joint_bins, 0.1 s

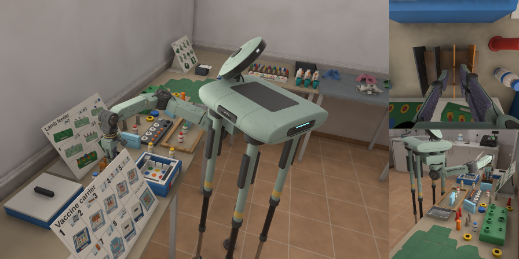R joints -34 106 -89 81 -74 94 -103, 371 561 59, 0 0 -100, -61 79 0, 24. Torso joints 601. Base. Camera -730 871 949, 68 -50 -53, -55 -83 7

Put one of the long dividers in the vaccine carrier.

128 128 128 128 128 128 128 1 128 128 128 128
